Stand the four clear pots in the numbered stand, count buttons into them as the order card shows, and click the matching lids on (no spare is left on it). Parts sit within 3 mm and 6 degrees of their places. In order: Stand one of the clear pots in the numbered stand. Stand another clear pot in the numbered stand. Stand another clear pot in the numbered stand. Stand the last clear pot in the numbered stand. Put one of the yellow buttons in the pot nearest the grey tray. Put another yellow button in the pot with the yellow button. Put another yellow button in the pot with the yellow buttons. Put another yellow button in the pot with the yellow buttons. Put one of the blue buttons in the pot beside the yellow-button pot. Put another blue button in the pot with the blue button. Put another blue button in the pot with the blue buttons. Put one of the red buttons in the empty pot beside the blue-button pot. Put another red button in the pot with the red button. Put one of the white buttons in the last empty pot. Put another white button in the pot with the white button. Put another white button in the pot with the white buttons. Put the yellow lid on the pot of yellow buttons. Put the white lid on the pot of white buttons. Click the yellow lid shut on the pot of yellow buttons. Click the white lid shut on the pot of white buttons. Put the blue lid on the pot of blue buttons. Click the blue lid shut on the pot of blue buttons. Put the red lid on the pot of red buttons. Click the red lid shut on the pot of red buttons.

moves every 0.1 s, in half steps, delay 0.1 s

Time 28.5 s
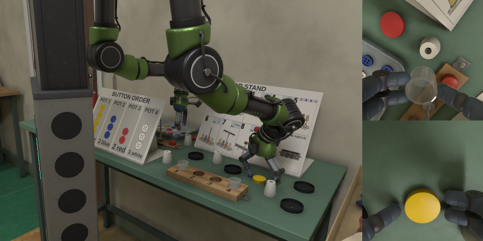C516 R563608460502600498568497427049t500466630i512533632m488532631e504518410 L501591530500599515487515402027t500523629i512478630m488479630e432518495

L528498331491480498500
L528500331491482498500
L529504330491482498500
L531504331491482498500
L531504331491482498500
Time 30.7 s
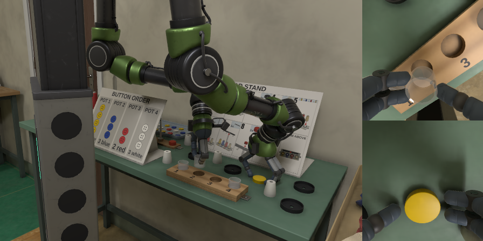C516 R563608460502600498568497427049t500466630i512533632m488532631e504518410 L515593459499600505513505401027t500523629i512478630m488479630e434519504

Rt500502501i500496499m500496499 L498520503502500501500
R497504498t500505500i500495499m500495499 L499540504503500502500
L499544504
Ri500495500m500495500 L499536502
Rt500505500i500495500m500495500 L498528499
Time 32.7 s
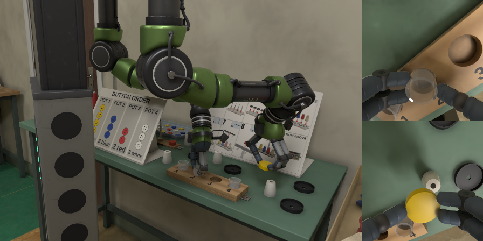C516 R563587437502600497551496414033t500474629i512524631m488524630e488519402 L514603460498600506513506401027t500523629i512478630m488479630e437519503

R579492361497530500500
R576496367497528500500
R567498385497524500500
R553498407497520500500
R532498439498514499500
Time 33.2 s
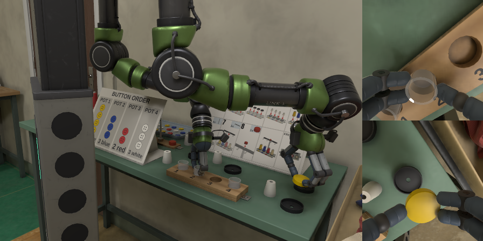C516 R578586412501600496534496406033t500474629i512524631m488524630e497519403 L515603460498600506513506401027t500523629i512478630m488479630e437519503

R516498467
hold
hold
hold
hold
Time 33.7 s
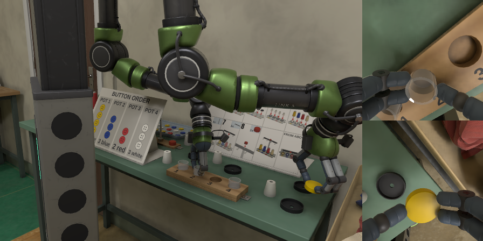C516 R580586408501600496531496405033t500474629i512524631m488524630e499519403 L515603460498600506513506401027t500523629i512478630m488479630e437519503

hold
hold
R498498503
L497500500
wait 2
Lt500497499i500503499m500504498
L497502500t500499500i500501500m500501500
Lt500501500i500499500m500499500
Lt500502500i500498500m500498500
L497494500t500503500i500496500m500496500
L497484500500498500500t500501500i500499500m500499500
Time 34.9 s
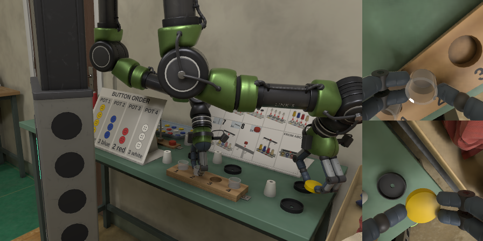C516 R580586409502600496531496405033t500474629i512524631m488524630e499519403 L514603460498600506513506401031t500525629i512477630m488477630e437519503

Rt500504499i500495498 L498464503498492499500t500502500i500497500m500497500
L498450516498484499500t500502500
L494448546498470499500
L491454582498460499500m500498500
L486462621496448499500m500499500
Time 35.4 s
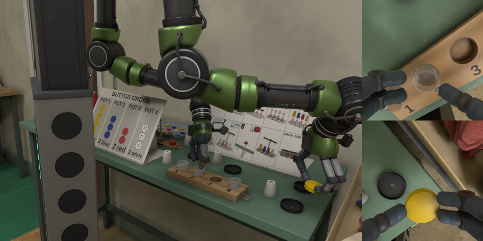C516 R580586408501600496531496405033t500474629i512524631m488524630e499519403 L514595464498600505523505403037t500527629i512473631m488474630e430518505

L484466647496440499500
L479464664497436498500
L478460671500434497500
L478458671500434497500
L478460671501434498500
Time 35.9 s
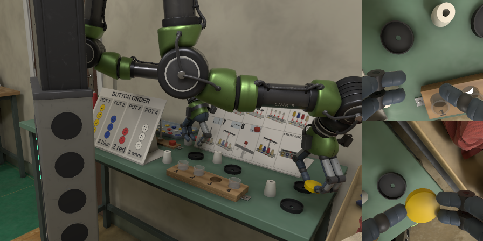C516 R580586409502600496531496405033t500474629i512524631m488524630e499519403 L511588494498600500561501421037t500528629i512473631m488473630e417516497

L475460671501434498500
L468462673501434498500
L464464672501432496500
L464470672501432496500
L474488670502430497500
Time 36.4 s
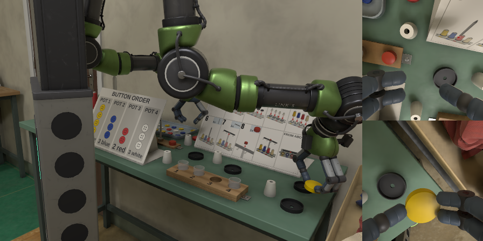C516 R580586409502600496531496405033t500474629i512524631m488524630e499519403 L506580529501600498590499457037t500528629i512473631m488473630e422516486

L493508665502432497500
L529530647502434497500
L565544627502440497500
L598550602504448498500
L617550581504458498500
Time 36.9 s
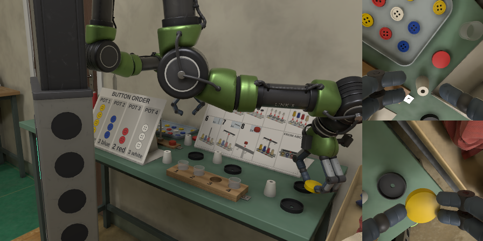C516 R580586409502600496531496405033t500474629i512524631m488524630e499519403 L510584559504600498600497502037t500528629i512473631m488473630e437519496

L614542559504468498500
L596532542504476498500
L563520524503484500500
hold
L512502504
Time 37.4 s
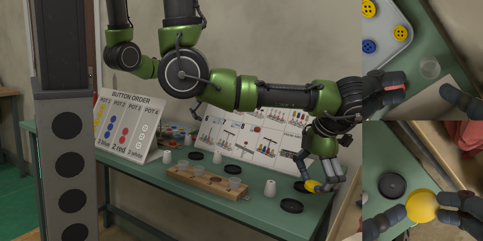C516 R580586409502600496531496405033t500474629i512524631m488524630e499519403 L529591570503600501598497522037t500528629i512473631m488473630e448518508

hold
hold
hold
L500518500
L503538500
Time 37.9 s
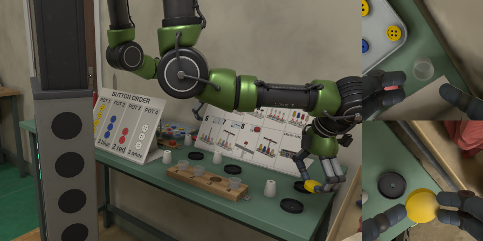C516 R580586409502600496531496405033t500474629i512524631m488524630e499519403 L530592570504600501597496523037t500528629i512473631m488473630e449518508

L503556500
L504562501501502498500
L502554501
L500540500t500496500i500504500m500504500
L500524500i500505500m500505500
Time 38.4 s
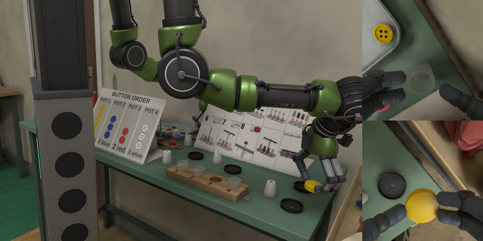C516 R580586409502600496531496405033t500474629i512524631m488524630e499519403 L531602570504600501598496522037t500528629i512473631m488473630e452518511

Lt500496500i500505500
L498506499t500496500i500505500m500505500
Lt500501500i500502500m500500501
Lt500499499m500501499
L494498498t500496498i500502499m500502499
L481482492498506499500t500494497i500503498m500504498
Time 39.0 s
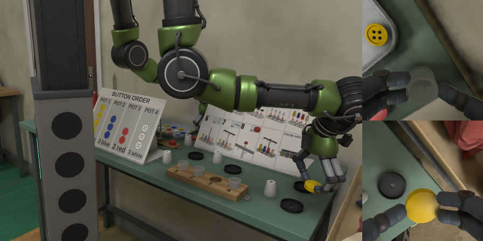C516 R580586409502600496531496405033t500474629i512524631m488524630e499519403 L531605570504600501598496522029t500524629i512478631m488478630e452518512

L460462484498514499500t500494498m500503499
L429444467500528497500i500504498m500504498
L402436454500540497500m500504499
L384434434500552497500
L382438420500560497500
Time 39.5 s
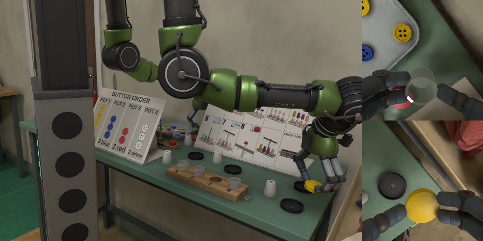C516 R580586409502600496531496405033t500474629i512524631m488524630e499519403 L519596565506600500600494506027t500523628i512478630m488478630e440519501

L404450405498564499500
L434462393500562500500
L475476376499562502500
L506486362499562502500
L530496351499562502500
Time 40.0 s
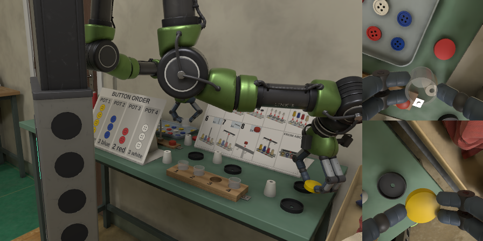C516 R580586409501600496531496405033t500474629i512524631m488524630e499519403 L505588544506600498593494463027t500523628i512478630m488478631e428517488

L542502345499560502500
L542508340499558502500
L539508337500558500500
L534510336498558499500
L533510335498558499500
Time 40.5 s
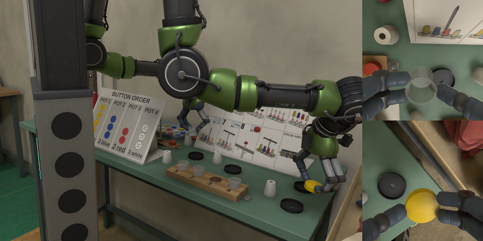C516 R580586409502600496531496405033t500474629i512524631m488524630e499519403 L513588512503600497570496429027t500523628i512478630m488478631e421517494

L533510335497558500500
L535510335497558500500
L535510335497558500500
L535508335498556499500
L533508341498552499500
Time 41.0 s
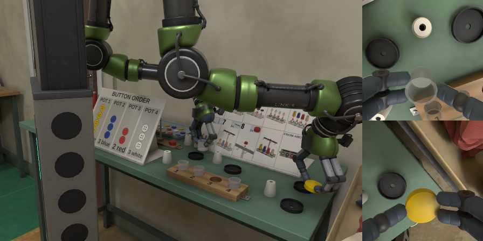C516 R580586409502600496531496405033t500474629i512524631m488524630e499519403 L520591479501600497536496407027t500523628i512478630m488478631e430518502

Rt500503500i500494497 L529508353498548499500
L523508373498540499500
L517506397497530500500
L509504433497518500500
L504500465
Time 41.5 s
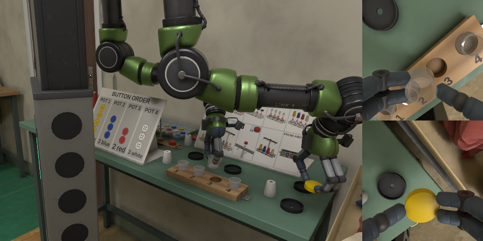C516 R580586408502600496531496405034t500473630i512523630m488523630e499519403 L526592453501600497507497400027t500523628i512478630m488478631e445519500

Rt500505498i500496498 Lt500496499m500505497
L500498497
hold
hold
L500514500501500498500
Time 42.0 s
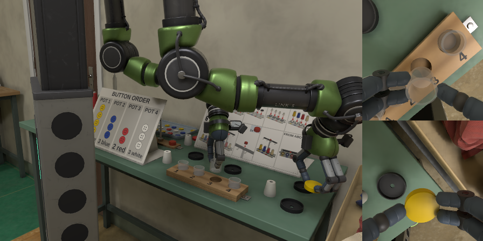C516 R580586409502600496531496405034t500473630i512523630m488523630e499519403 L526592450500600496505496400027t500523629i512478630m488478630e446519499

L503528500504500498500
L501536498
L500534500504500498500
L497528500
L497524500
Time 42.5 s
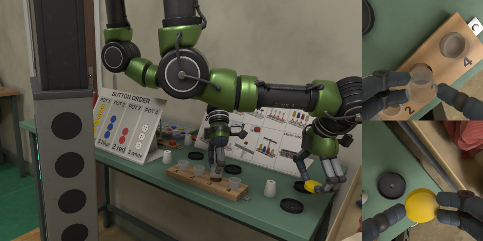C516 R580586408501600496531496405034t500473630i512523630m488523630e499519403 L527598450501600498505498400027t500523629i512478630m488478630e448519499

L499524502
L499524502
L499518502
hold
hold
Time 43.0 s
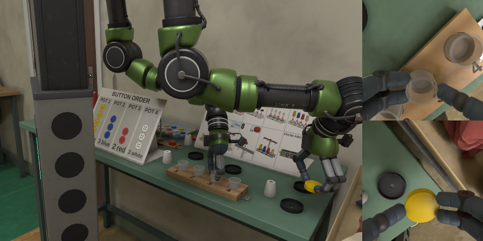C516 R580586409502600496531496405034t500473630i512523630m488523630e499519403 L527603450501600498505498400027t500523629i512478630m488478630e449519498

hold
L497502500t500497499i500503499m500503499
Lt500499500i500501500m500501500
L497502500t500501500i500499500m500499500
Lt500502500i500498500m500498500
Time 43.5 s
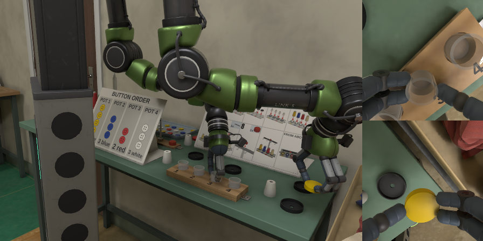C516 R580586409501600496531496405034t500473630i512523630m488523630e499519403 L527603450502600498505498400029t500524629i512478630m488478630e449519498

L497496500t500504500i500496500m500497500
L497484500t500499500i500501500m500500501
L494464508t500496499i500503500m500502500
L491448521500498500500t500493498i500505499m500505499
L483452548500494500500t500498500i500502500m500503500
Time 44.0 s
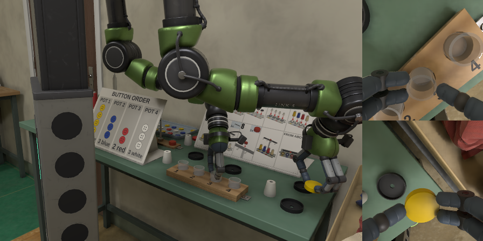C516 R580586408501600496531496405034t500473630i512523630m488523630e499519403 L527599451502600498505498400027t500522628i512478630m488478630e447519499

L473466580502492501500m500501500
L463484616503490500500t500499500i500502500m500502500
L455496642504488501500t500500501i500500501m500500501
L447502659504486501500t500498500i500502500m500502500
L443502664503484502500t500501501i500500501m500499500
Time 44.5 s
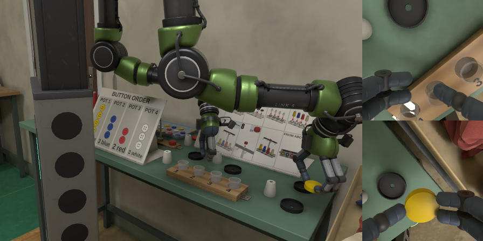C516 R580586409501600496531496405034t500473630i512523630m488523630e499519403 L520595474501600499512499401024t500521629i512480630m488480630e434519502

L439500666504484501500t500500501m500500501
L439500666504484501500m500499500
L437502664504484501500
L436504666504484501500
L436504666506482502500
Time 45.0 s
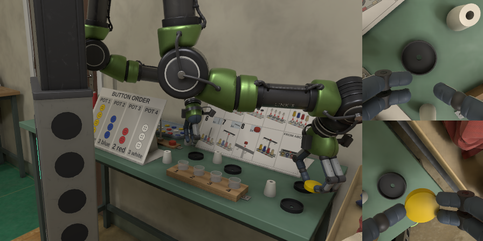C516 R580586409502600496531496405034t500473630i512523630m488523630e499519403 L508595508501600500523500403024t500521630i512480631m488480630e425517495

L436502666505482504500
Rt500506498i500496499 L435502665505482504500
L432502665505482504500
L429502665505482504500
L427502664505484504500
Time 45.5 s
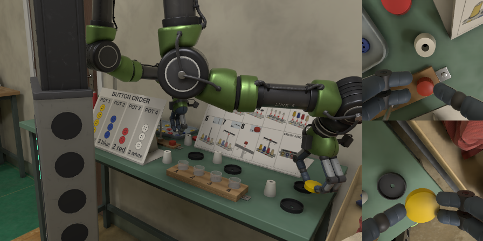C516 R580586409501600496531496405033t500473629i512524631m488524630e499519403 L495596541500600502536502407024t500521630i512480631m488480630e434518493

L428506657503484502500
L431510647504484501500
L439516623503486502500
L450520596503490502500
L468518561
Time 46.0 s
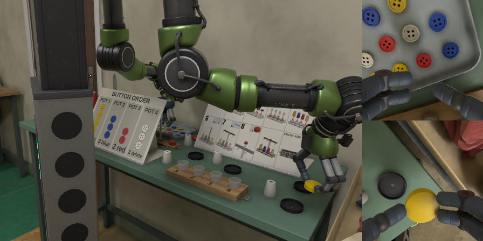C516 R580586409502600496531496405033t500473629i512524631m488524630e499519403 L482598569499600503545503411024t500521630i512480631m488480630e443519506

hold
hold
hold
hold
L499506502502490501500
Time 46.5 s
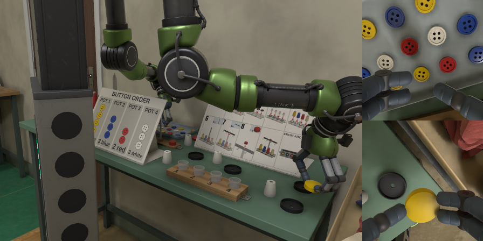C516 R580586409502600496531496405033t500473629i512524631m488524630e499519403 L480600573498600504546504411024t500521630i512480631m488480630e444519509

L496514502502480501500
L496522502502472501500
L497524500503470500500
L498528499501478498500
L497530498
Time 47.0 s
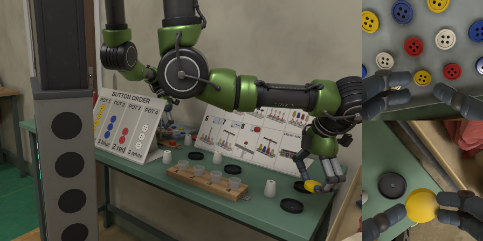C516 R580586409502600496531496405033t500473629i512524631m488524630e499519403 L480604574497600504560505420024t500521630i512480631m488480630e444519509

L498526499500496500500
L500520500t500496500i500505500m500504501
L500512500t500495500
Lt500495500i500506500m500505500
L497504500t500495500i500506500m500506500
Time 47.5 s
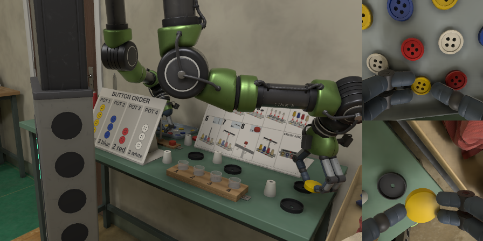C516 R580586409502600496531496405033t500473629i512524631m488524630e499519403 L480608573497600504561505421016t500517629i512484631m488483631e444518510

Lt500499500i500503499m500501499
Lt500498499i500501499m500502499
L497502500t500496497i500502497m500503497
L497498500t500494497i500504497m500504497
L497494500m500504498
